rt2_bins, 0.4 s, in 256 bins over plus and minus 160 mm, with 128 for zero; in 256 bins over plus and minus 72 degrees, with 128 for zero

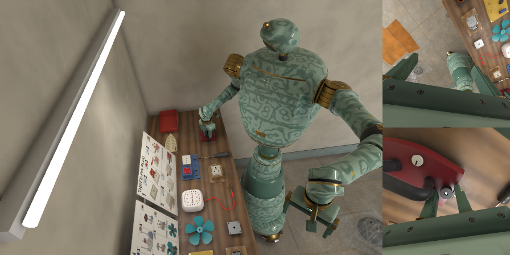R 133 -379 907, -2 -1 -100, 7 100 -1, 33. L 548 365 1314, 0 0 -100, 0 -100 0, 110. Base. Camera 969 378 2037, -50 -54 -68, -66 74 -11

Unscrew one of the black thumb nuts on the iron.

0 129 128 128 128 128 149 226 128 128 128 128 128 128 0 128 128 128
